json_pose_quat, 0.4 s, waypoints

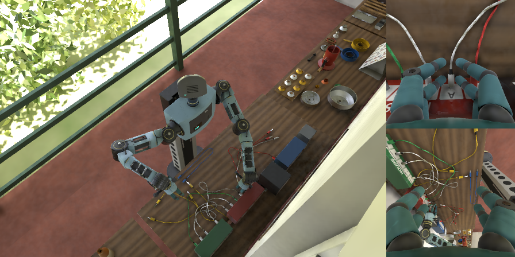R 298 -410 1137, 5 26 -96, -98 17 0, 88, tips 19 -52 131, 19 52 131, -19 52 131, -19 -52 131. L 518 -41 851, -11 0 -99, 4 100 0, 15, tips 19 16 131, 19 -15 131, -19 -16 131, -19 16 131. Base. Camera 780 -661 2594, -40 35 -85, 71 70 -5
{"right": {"position": [0.298, -0.410, 1.137], "rotation": [0.104, -0.637, 0.759, 0.087], "gripper": 0.088, "thumb": [0.019, -0.052, 0.131], "index": [0.019, 0.052, 0.131], "middle": [-0.019, 0.052, 0.131], "ring": [-0.019, -0.052, 0.131]}, "left": {"position": [0.518, -0.041, 0.851], "rotation": [0.055, -0.018, -0.998, -0.001], "gripper": 0.015, "thumb": [0.019, 0.016, 0.131], "index": [0.019, -0.015, 0.131], "middle": [-0.019, -0.016, 0.131], "ring": [-0.019, 0.016, 0.131]}, "base": [0.000, 0.000, 0.000]}

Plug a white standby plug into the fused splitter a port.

{"right": {"thumb": [0.019, -0.053, 0.131], "middle": [-0.019, 0.053, 0.131]}, "left": {"position": [0.514, -0.041, 0.844], "rotation": [0.002, 0.001, -1.000, -0.001], "gripper": 0.016, "index": [0.019, -0.016, 0.131]}, "base": [0.000, 0.000, 0.001]}
